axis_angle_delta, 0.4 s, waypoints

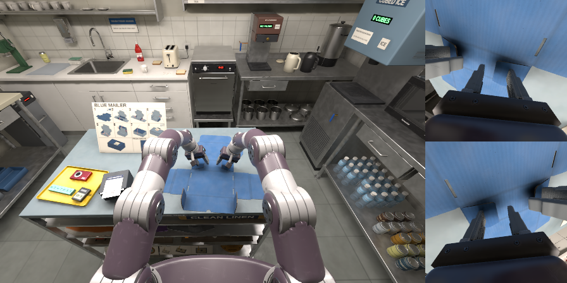R 618 -58 919, 17 31 -93, 8 94 33, 50. L 627 56 919, 12 -33 -94, 7 94 -33, 50. Base. Head 0 43. Camera 32 0 1648, 72 0 -69, 0 -100 0

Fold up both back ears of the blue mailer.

right position: -0.4 0.2 -1.0; rotation: 0.80 -0.59 -0.08 1.0; gripper: 5.0
left position: -0.4 -0.2 -0.9; rotation: -0.95 -0.31 0.03 1.0; gripper: 5.0
